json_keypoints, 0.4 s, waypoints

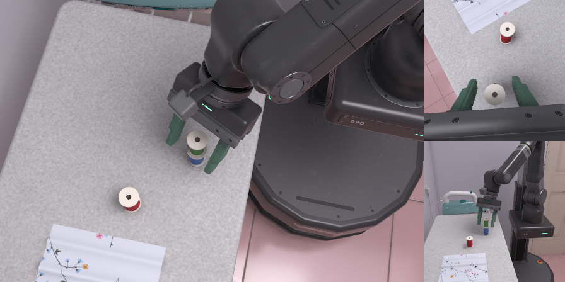R 357 -354 946, 41 -20 -89, -44 -90 0, 58. Camera 581 -313 1633, -33 -2 -94, -20 98 5
{"arm": {"points": [307.5, -330.1, 1052.9, 374.2, -319.0, 946.4, 339.9, -389.0, 946.1]}}

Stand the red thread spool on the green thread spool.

{"arm": {"points": [309.4, -332.7, 1070.7, 376.4, -321.6, 964.3, 342.3, -391.7, 964.1]}}
